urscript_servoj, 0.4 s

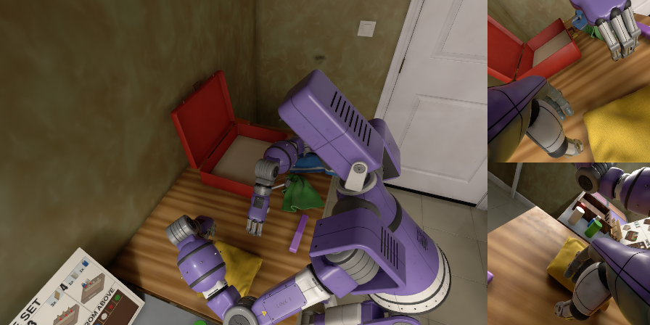R joints 83 42 -69 127 75 -65 -12, 352 -3 105, 0 2 -100, 2 100 2, 40, tips 15 19 125, 21 74 125, 4 74 125, -12 75 122. L joints 73 33 -34 93 79 -90 -47, 509 116 114, 0 1 -100, -7 100 1, 40, tips 15 -19 125, 21 -74 125, 4 -75 125, -13 -75 122. Torso joints 405. Base. Camera 159 601 1009, 28 -68 -67, -94 -35 -3
servoj([1.4423, 0.7395, -1.1985, 2.2232, 1.3040, -1.1271, -0.2164]) # right
rq_move(149) # right
set_thumb([0.015, 0.019, 0.125]) # right
set_index([0.021, 0.074, 0.125]) # right
set_middle([0.004, 0.074, 0.125]) # right
set_ring([-0.012, 0.075, 0.122]) # right
servoj([1.2746, 0.5719, -0.5918, 1.6294, 1.3860, -1.5714, -0.8160]) # left
rq_move(148) # left
set_thumb([0.015, -0.019, 0.125]) # left
set_index([0.021, -0.074, 0.125]) # left
set_middle([0.004, -0.075, 0.125]) # left
set_ring([-0.013, -0.075, 0.122]) # left
set_torso([0.405])
set_base([0.000, 0.000, 0.0000])

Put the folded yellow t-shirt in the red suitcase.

servoj([1.3899, 0.5843, -1.2382, 2.1257, 1.2053, -1.0570, -0.2149]) # right
rq_move(148) # right
set_index([0.021, 0.075, 0.125]) # right
servoj([1.2475, 0.5041, -0.7026, 1.7395, 1.2479, -1.5593, -0.6831]) # left
rq_move(147) # left
set_ring([-0.013, -0.074, 0.121]) # left
